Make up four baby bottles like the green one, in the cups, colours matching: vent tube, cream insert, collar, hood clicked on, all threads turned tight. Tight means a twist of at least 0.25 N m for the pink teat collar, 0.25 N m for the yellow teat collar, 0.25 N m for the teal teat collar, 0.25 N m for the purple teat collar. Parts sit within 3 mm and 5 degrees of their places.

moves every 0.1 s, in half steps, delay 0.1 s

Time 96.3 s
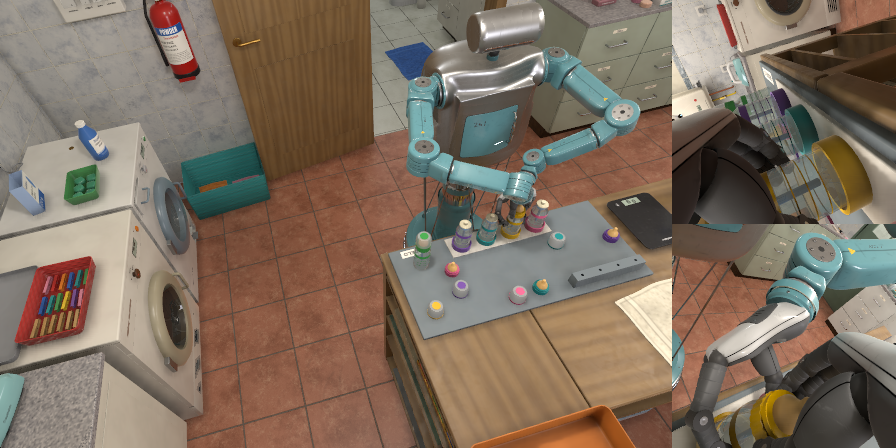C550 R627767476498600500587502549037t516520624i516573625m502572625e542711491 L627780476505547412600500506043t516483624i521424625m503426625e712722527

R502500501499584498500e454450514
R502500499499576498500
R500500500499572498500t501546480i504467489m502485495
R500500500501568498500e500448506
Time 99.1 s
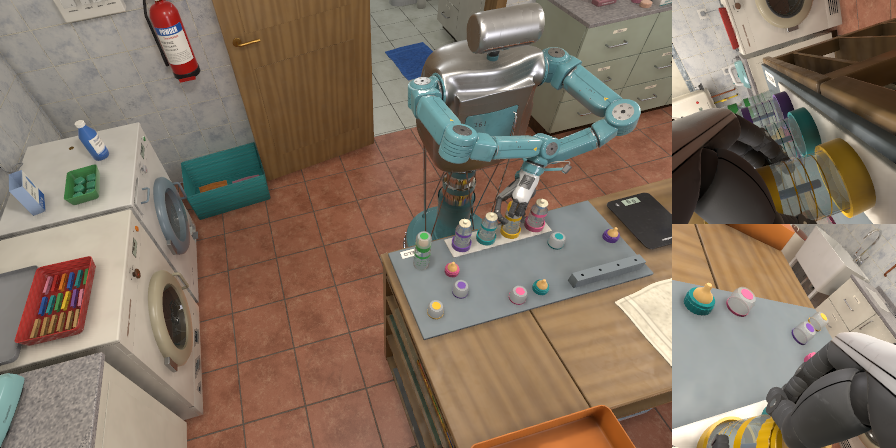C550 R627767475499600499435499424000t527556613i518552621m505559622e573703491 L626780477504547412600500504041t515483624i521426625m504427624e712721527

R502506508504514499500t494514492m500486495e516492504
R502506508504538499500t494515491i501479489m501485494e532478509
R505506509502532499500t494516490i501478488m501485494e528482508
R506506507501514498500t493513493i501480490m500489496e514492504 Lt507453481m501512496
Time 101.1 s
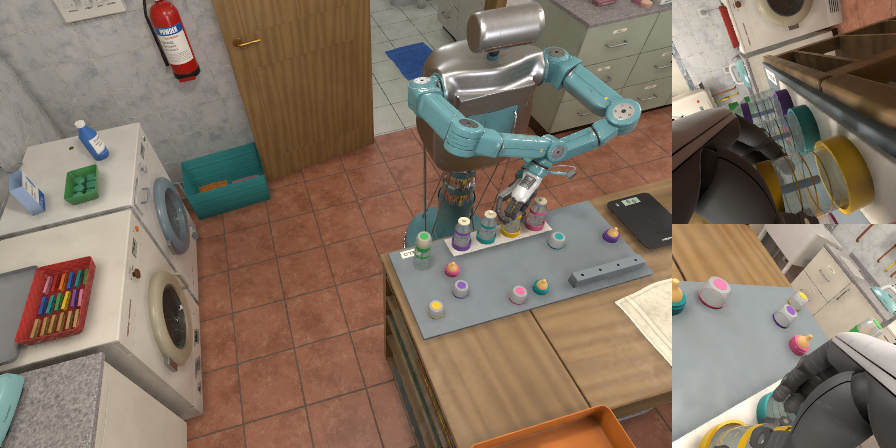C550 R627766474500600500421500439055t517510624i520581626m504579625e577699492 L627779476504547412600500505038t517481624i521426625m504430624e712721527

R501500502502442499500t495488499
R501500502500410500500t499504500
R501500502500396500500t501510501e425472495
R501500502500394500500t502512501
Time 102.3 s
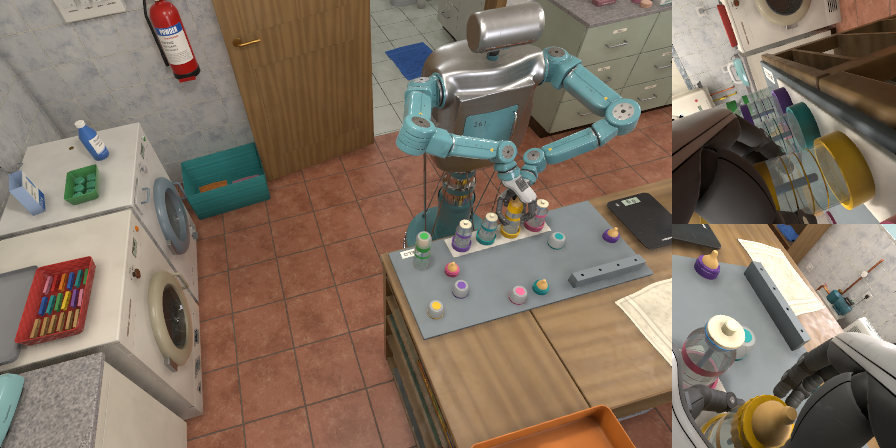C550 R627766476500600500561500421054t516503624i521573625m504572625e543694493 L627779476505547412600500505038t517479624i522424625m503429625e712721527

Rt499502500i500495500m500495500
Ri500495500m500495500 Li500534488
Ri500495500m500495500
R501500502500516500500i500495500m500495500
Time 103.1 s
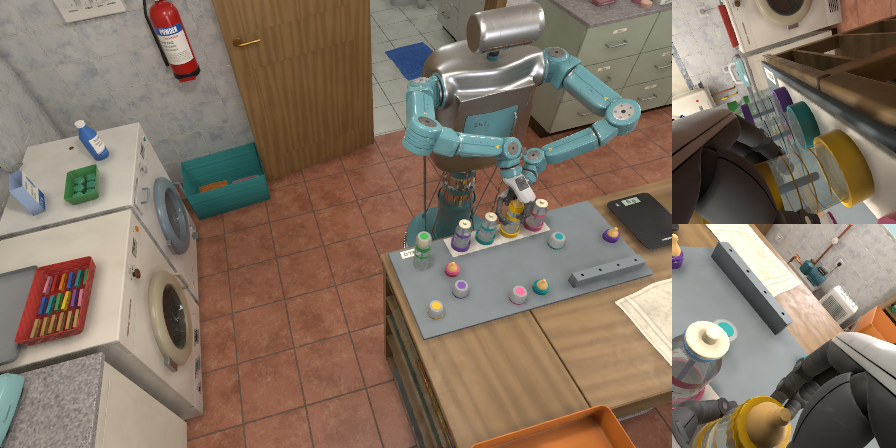C550 R627766476500600501530501405043t513503624i521562625m504561625e552694491 L627779476504547412600501505038t518480624i520425625m504430624e713722527

R502500501500576500500i500499500m500495500e574502497 Lt501455481i500533488m501513495
R503500503500560500500m500497500
R502498501498530501500t503523500i500489496m500494497 Lt502456482i498532489
Rt504541494i499477490m501487493
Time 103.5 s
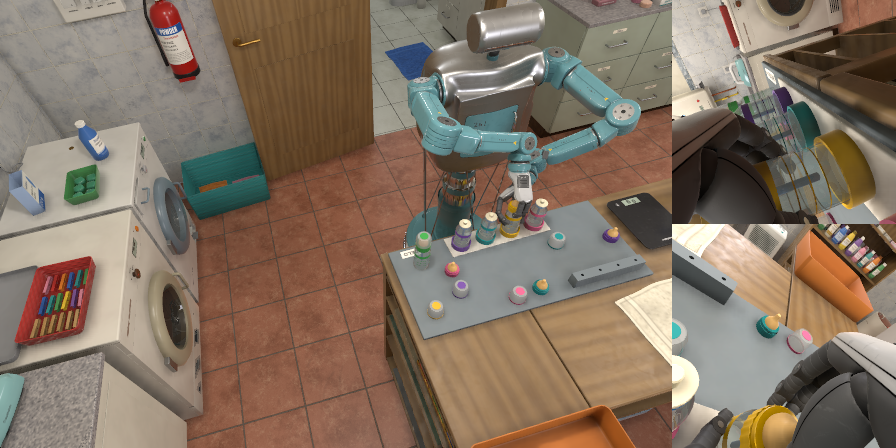C550 R627766476500600500483500401041t514503624i521558625m504559627e563694491 L627780477504547412600501505037t516480624i522426625m504430624e713722527

R500500500500502500500t505554486i498471484m501481489
Rt504550488i498473486m501482490
R502502499500516500500t503541492i498478489m500484491
R500502500500544500500t503542491i498477489
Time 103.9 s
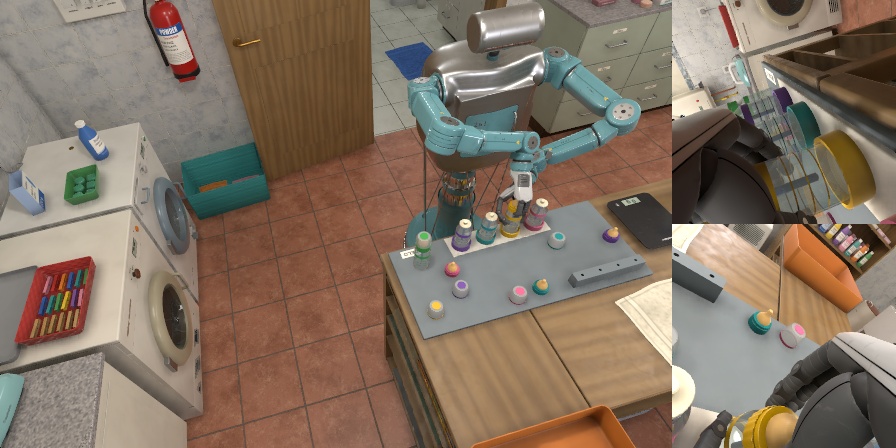C550 R627766476500600500478500402037t512506624i522557625m502559626e564694491 L627780477504547412600500505037t515480624i520426625m504430624e713721527

R500502500502548501500t505540493i498479490
R502502499502526501500t509544490i498477488m501481490
R501502502500508500500t514548488i499474486m501479489
Rt516551487i500473486
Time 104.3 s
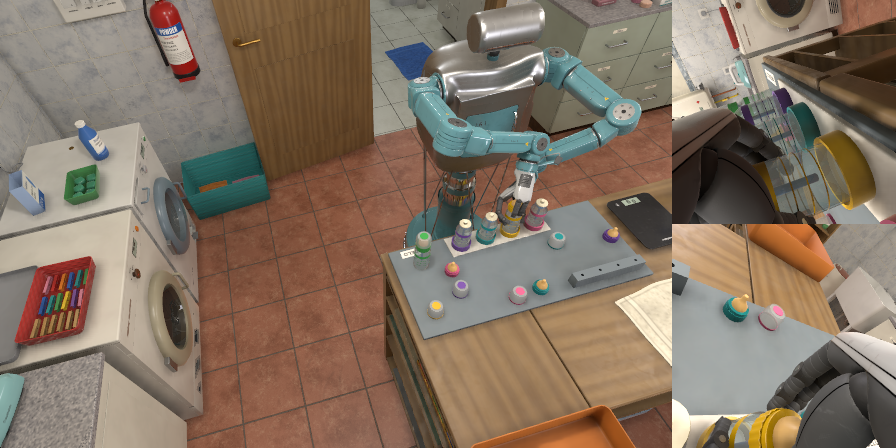C550 R627766476500600501459501409037t505506623i519556624m500561626e569696491 L627780477503547412600501504037t514479624i520426625m504430624e713721527

Ri500474486m506479489
Rt508527498i499487494m504489495 Lt502476494i501517496m500506498
Rt499500500i499500500m499500500 L500496500t499500500i500501500m500501500
R499502502t499499500i500501500m499501500 Lt500501500i500499500m500499500
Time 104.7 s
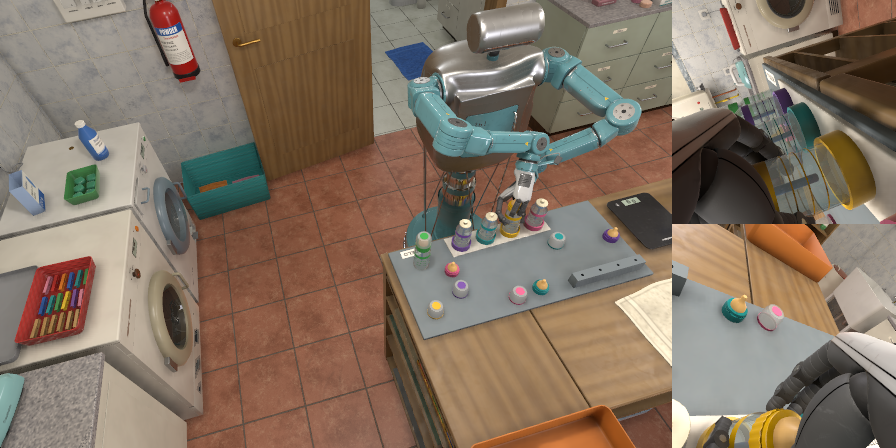C550 R627766476500600500459500409038t506506624i520556624m501561626e569696491 L627779477503547412600501504038t515480624i520425625m504430624e713721527

R499502504t500499500i500501500m499501500 Lt500501500i499499500m500498500
Rt500499500i500502500m499502500 Lt500501500i499498500m500498500
R501500504i500502500m498502500 Lt500502500i499498500m500497500
R499500504t504498500i500515500m499512499 Lt500508499i500491500m500491500
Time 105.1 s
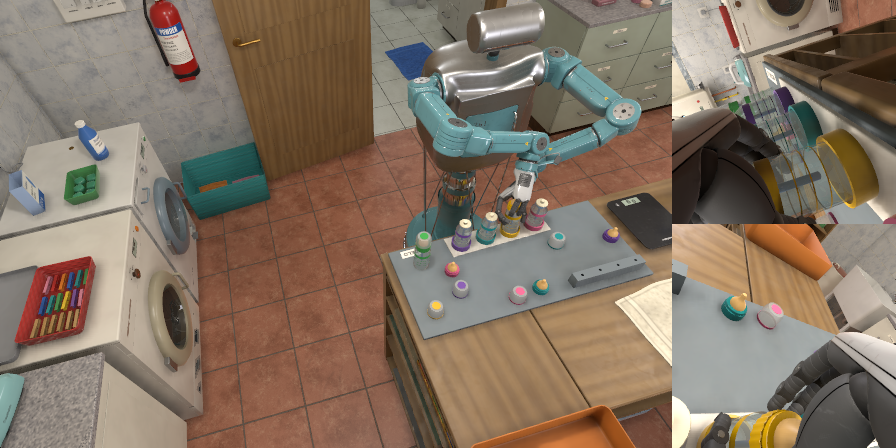C550 R627766477500600500458500409043t505503623i520559625m499563626e569696491 L627779476504547412600500505042t514482624i519422625m504428624e713721527

Rt507496500i501527499m501521498 Lt500511500i501488500m500487501
Rt508495501i501528500m504521499 Li502491500
Rt506499501i501515500 Lt501504500i501497500
Rt503503501m504505501 Lt501501500i501502500
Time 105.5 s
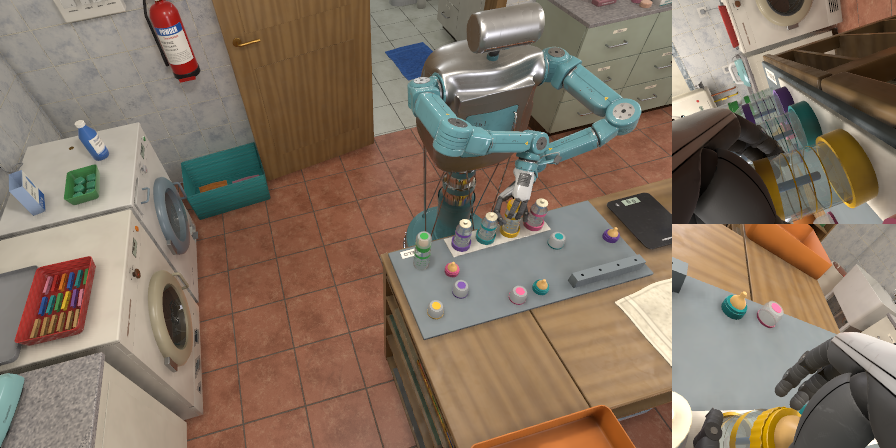C550 R627766477500600500458501409072t512498624i521586625m501584625e569696491 L627779477504547412600500505064t514492624i521412625m504415625e713721527

Rt502505500m502501500
R500500500500476500500t501505500i500499501
R501500502500434500500t501505500e448482499 Li500501500
R499500502500404500500t500504500
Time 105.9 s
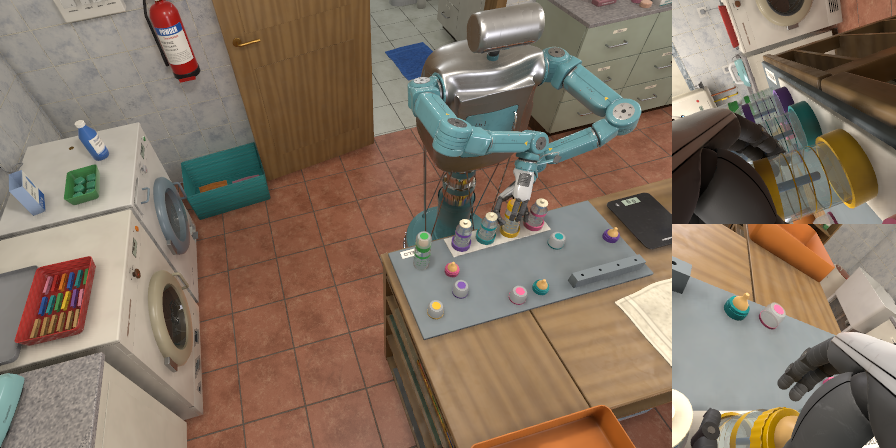C550 R627767477500600501479500402068t515504624i521587626m504586625e564695491 L627779477504547412600500505064t515493624i521414625m504415625e713721527

R499498502500394500500t500503500e407488505
R501500502502392499500t500502500
R501500502502392499500e408492515
R498498501499416498500
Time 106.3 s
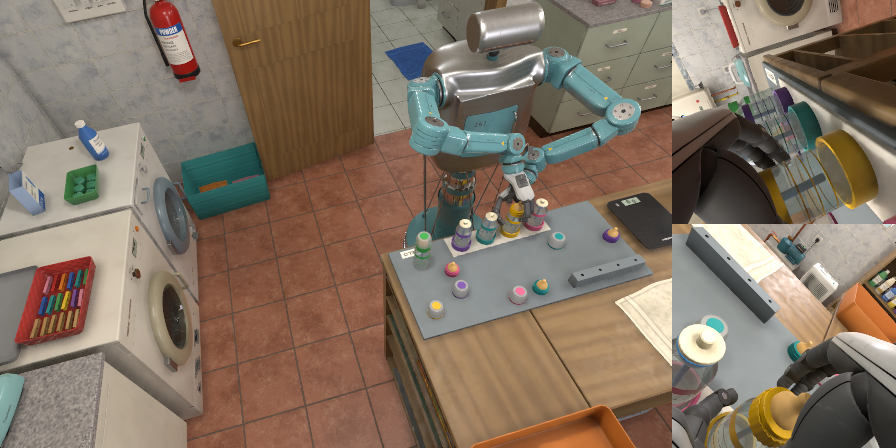C550 R627767478499600501546501411065t515507624i521586626m504586625e545693492 L627779477504547412600500505063t515493624i521414625m504415625e713721527

R499498498499458498500
hold
hold
hold
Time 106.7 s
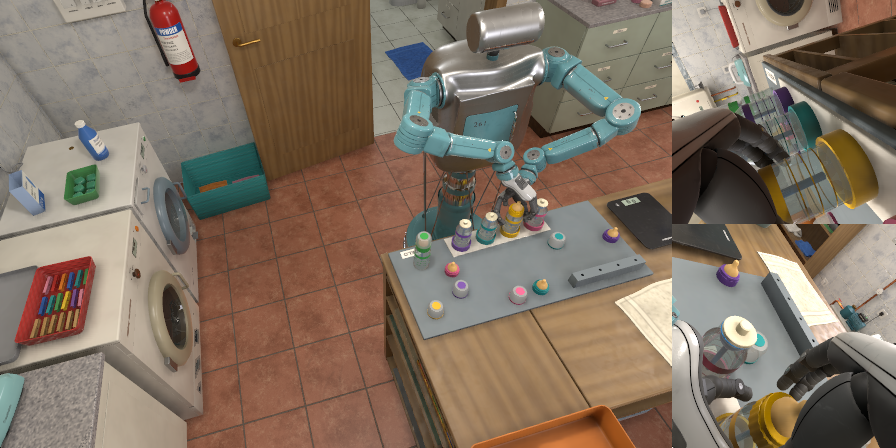C550 R627766478499600500570501428064t515507624i521586626m504586625e541693493 L627779477504547412600500505063t515493624i521414625m504415625e713721527

Rt500501500i500501500 L499502504t500498500i500502500m500501500
R498500499t500511500i500494500m501496500 L498506509t500497500i500503500m500502500
Rt500503500i500499499m501498500 L499508511t500490500i500506500m500503499
Rt500503500i500497499m500496500 L498506509t500498500i500501500m500501500
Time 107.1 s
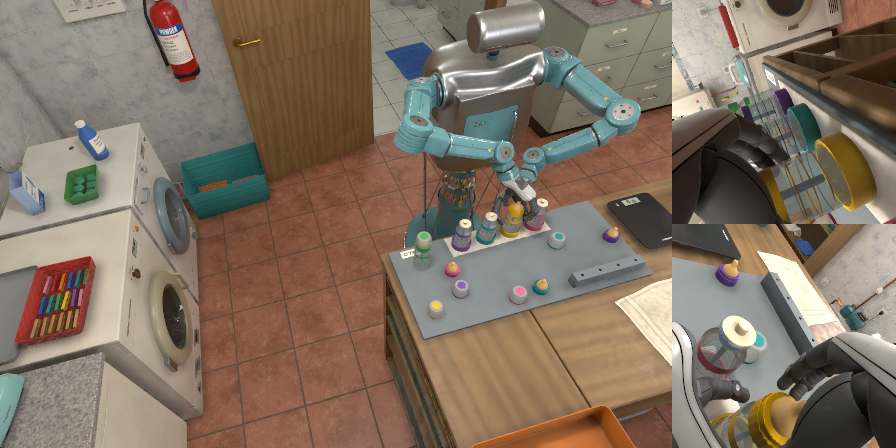C550 R627766478499600500569501428057t515512624i521584626m504584625e541693493 L627780478504547412600500505060t515491624i521416625m504416625e713722527

R500498500t500509500i500495500m500496500
Rt502525496i500484499m500491499
Rt500504500i500496500m500498500
Rt500496500m500499500 Lt500497500i500503500m500503500
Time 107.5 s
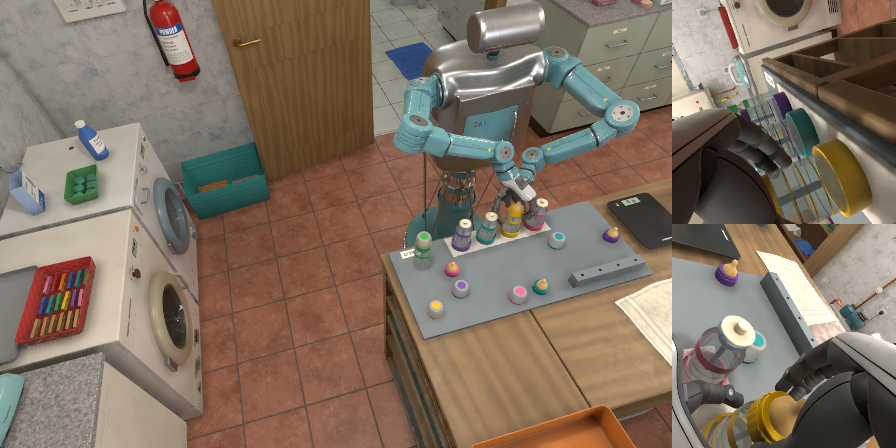C550 R627766478499600500569501428041t516522624i521578625m504578625e541693493 L626780479504547412600500505057t515489624i521417625m504416625e712723527

Rt500506499i500494499m500498500 Lt500495500i500505500m500505500
Rt502527493i499482497m500491498 Li500505500m500505500
Rt504542483i499472492m500485496 Lt500496500i500505500m500505500
Rt505544481i499469491m500485496 Lt500501500i500505500m500505500
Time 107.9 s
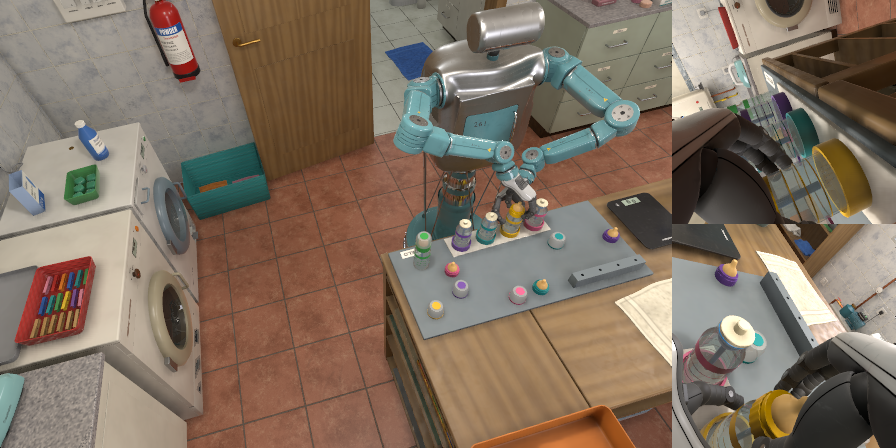C550 R627766478499600500569501428038t515523624i521576625m504577625e541693493 L626780479504547412600500505049t515486624i521422625m504422625e712723527

Rt505544480i499468489m501483495 Li500499500m500505500
Ri499467489 Lt500492499i500504499m500502499
Lt502472494i500516497m500507497
Lt504456486i499527493m500513496
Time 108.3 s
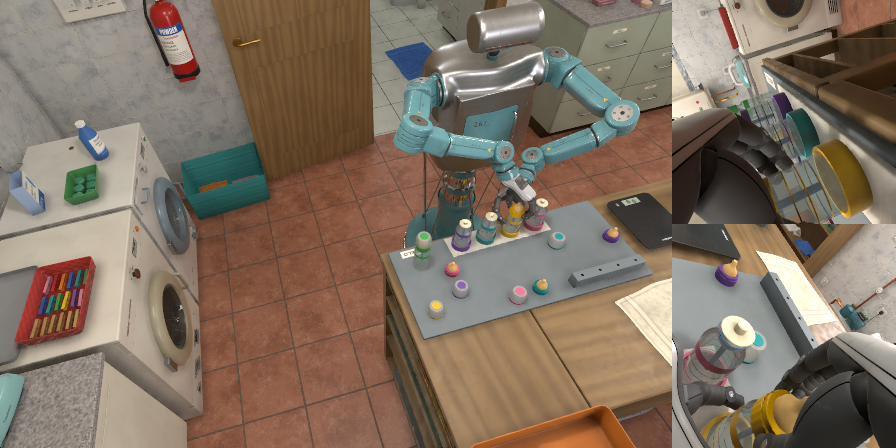C550 R627766478499600500569501428037t515523624i520575625m504576625e541693493 L626780479504547412600500505045t515484624i521424625m504424625e712723527

Lt505453482i499530491m500516495
Lt505453482i499532490m501518495
hold
Lt505453481
Lm500518494
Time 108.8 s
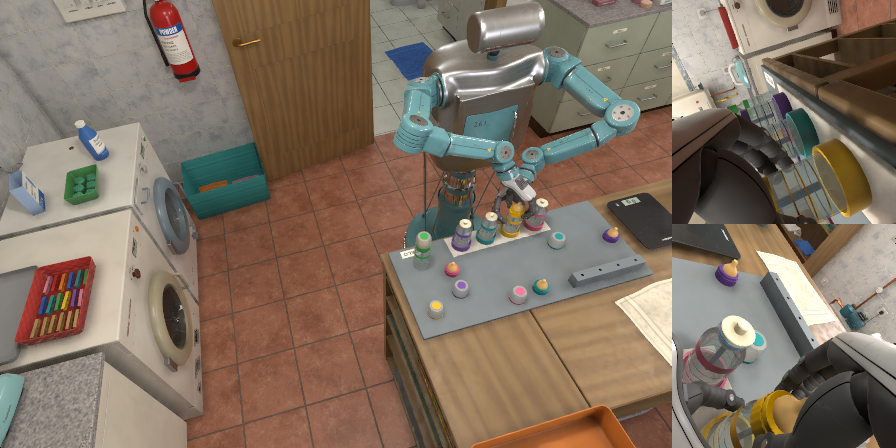C550 R627766478499600500569501428037t515523624i520575625m504576625e541693493 L626780479504547412600500505043t515483624i522425625m505424625e712723527

hold
R500500500500506500500
R499502498500542500500
R501502498500574500500e555502488
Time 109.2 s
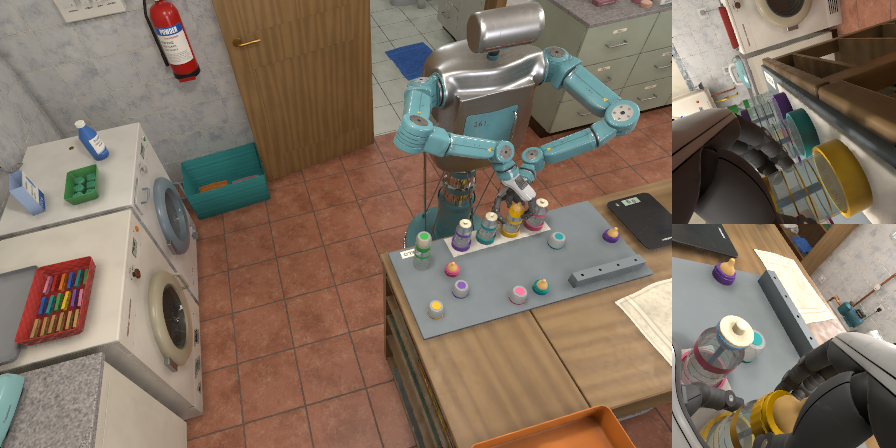C550 R627766478500600501560501420037t513523624i520574625m504576625e543693493 L626780479504547412600500505043t514483624i523425625m504424625e712723527

R501502498500558500500
R499502498498526501500t513545479i499471490
hold
Rt518545480m499482495 Lt509452480
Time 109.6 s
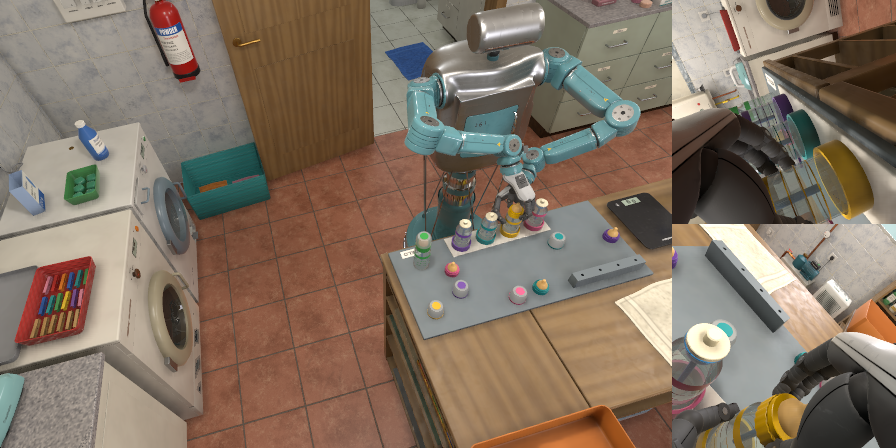C550 R627766477500600500538500407036t505523623i521572625m505577625e549693492 L626780479503547412600500504043t512483624i523425625m504424625e713723527

R498502499502504501500t519545479
R498502499502520501500
R498502499501534502500t520545479
R500502500501526502500
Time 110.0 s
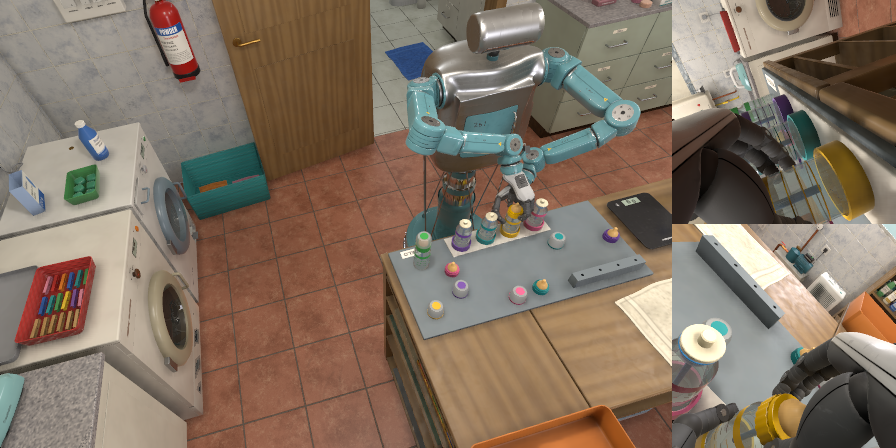C550 R627766477500600500527500404037t506523623i521572625m504578625e551693491 L626780479502547412600500503043t511483624i523426625m504424625e713723527

Rt521546478 Lt512452480
hold
hold
Rt517536486i499479494m499486496 Lt509462488i497523494m500514496
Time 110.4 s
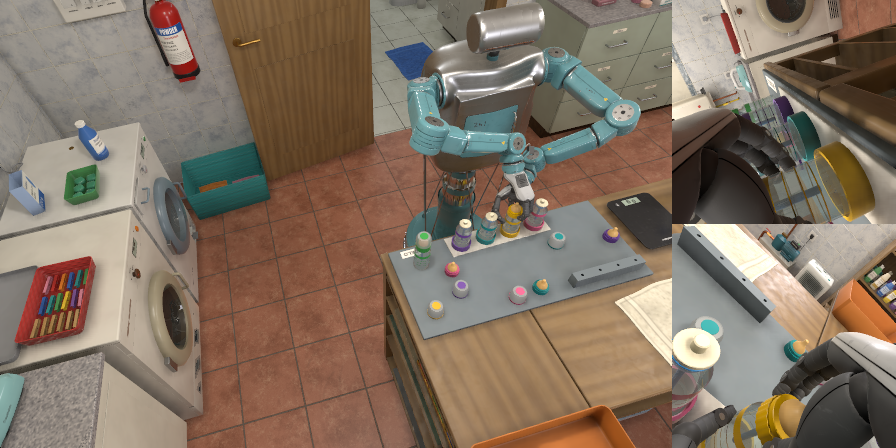C550 R627766477500600500525500403037t507523623i521572625m505578625e552693491 L626780479502547412600500502043t512483624i523426625m505424625e713722527

Rt506513498i500493499m500495499 L503498497t503486498i499508499m500505499
R498500499t499500500i500501500m500501500 Lt500501500i500499500m500499500
Rt499499500i499501500m500501500 Lt500501500m500499500
Rt500499500i499502500m500501500 Lt500502500i500499500m500499500
R501502502500504500500t501498500i499502500m500502500 Lt500502500i500499500m500499500
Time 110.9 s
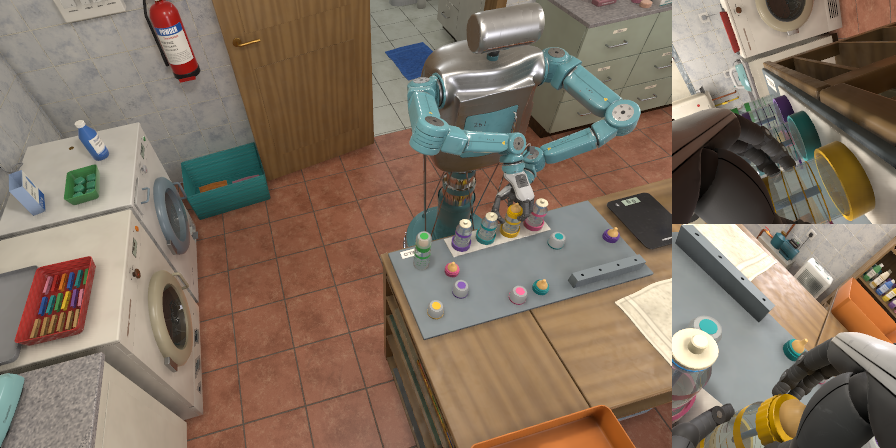C550 R627766477500600501523501403042t505521623i521575625m505580625e552693491 L626780479503547412600500504049t512485624i523423625m505421626e713722527

Rt502494500i500505500m500505500 L503500497t501506500i500496500m500496500
R500498500t506487500i500513500m499511500 L502498499t502509499i499489500m499490499
R500480500t507490501i500514500 L502494512t502507500i498487500m499488499
R501458498t506494501i500507501m499504500 L499486525t502503500i498492500m499494500
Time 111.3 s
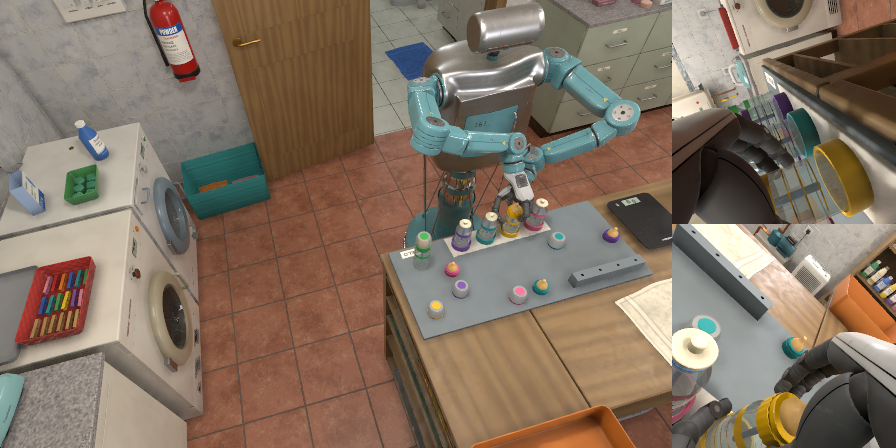C550 R627765477500600501522501402058t509513624i521584625m504588626e552693491 L626780479504547412600500505062t513492624i523415625m504414625e713722527

R501436496t504499500i500499500m500498499e489460512 L499480538i499500500m500501500
R502422487t502501500i500494500m500495500e488454514 L499472544t501499500i499505500m500505500
R505432469500498500500m500495500e491468511 L499458538i500504500m500504500
R507456448500496500500m500495500e493484506 L497444526
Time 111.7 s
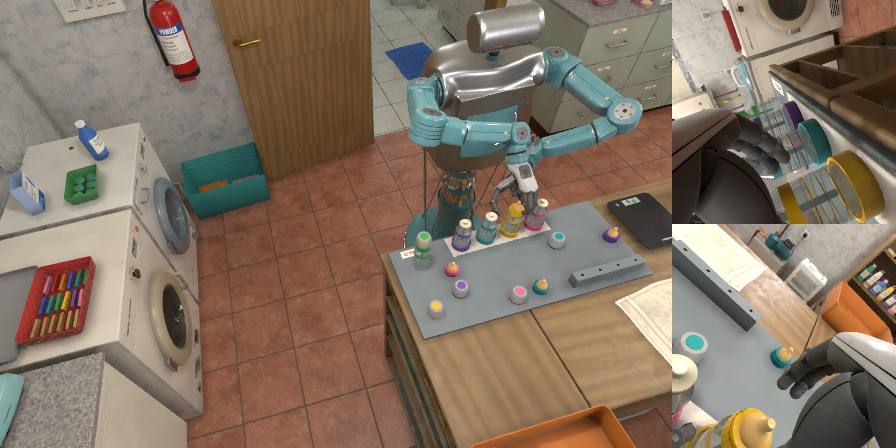C550 R627750474500600500522500403060t514510624i521584625m504586625e550685494 L626773488504547412600500505064t515493624i521414625m504413625e714719528

R509492424500494500500 L491434513e495444491
R510520409500490500500 L484430501
R512536400500488500500 L463440494
R513542398500486500500 L443460492
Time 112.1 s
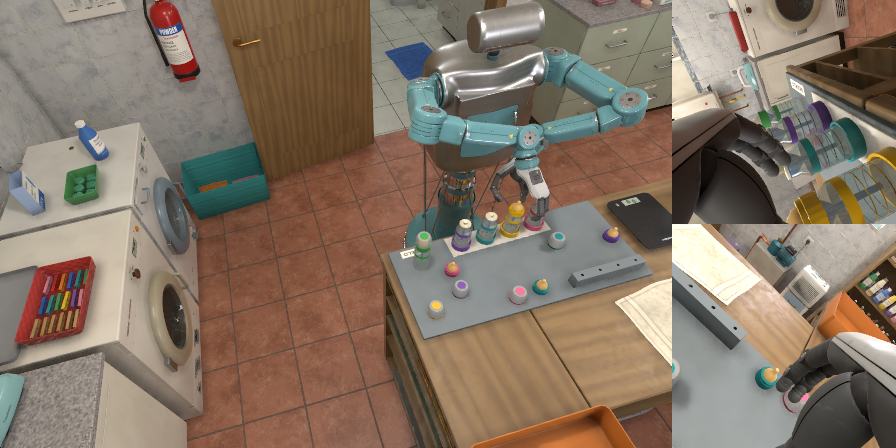C550 R630751459500600501527501404058t514510624i521583625m504583625e552689492 L623760489504547412600500505064t515493624i521414625m504414625e711708525

R513546396498482501500t501500500 L428482490e428486469
R511548397498480499500 L426502489
R512552400498482499500 L436526490
R514558406498486499500 L454544493502500499500
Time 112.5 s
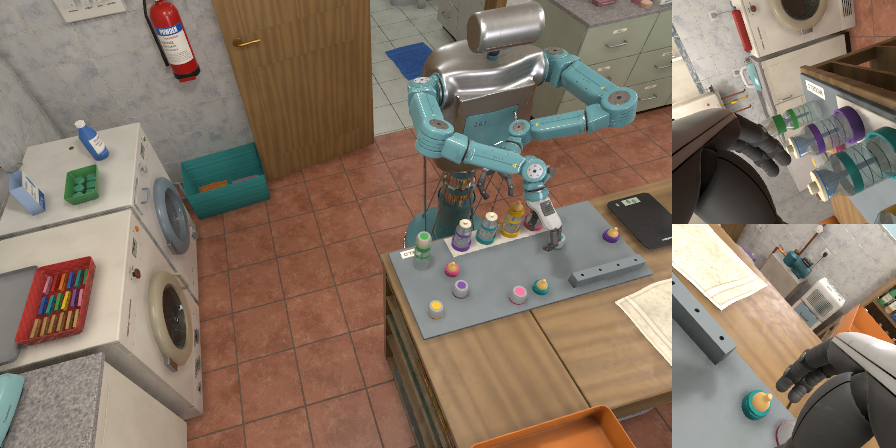C550 R633762434499600501541501409058t515510624i521583625m504583625e559700490 L607759487505547412600500505064t515493624i521414625m504414625e696709519

R513566419498488499500 L476558497
R510568436500492500500 L491560498e485544500
R505560461498494501500 L498550501e492536502
R503546482 L501536502e497526503
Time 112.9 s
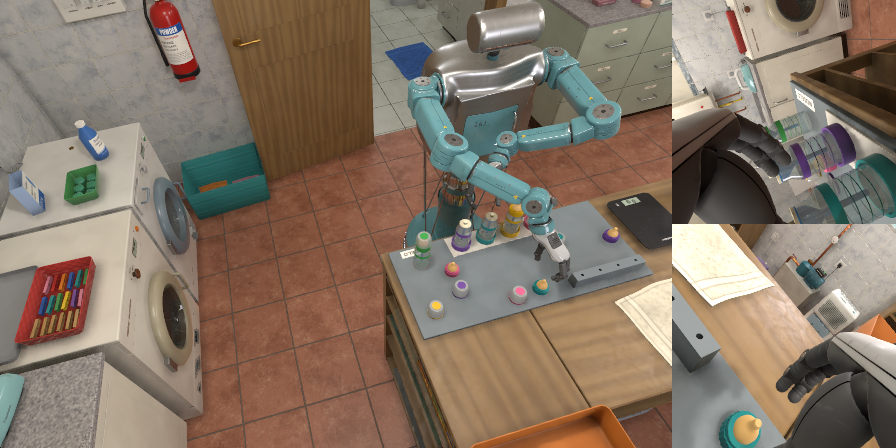C550 R635773421499600502546502411058t515510624i521583625m504583625e572713490 L604770486505548412600500505064t515493624i521414625m504414625e692718519

R502526493 L499520502e501516502
Le500504500
R500502500
hold
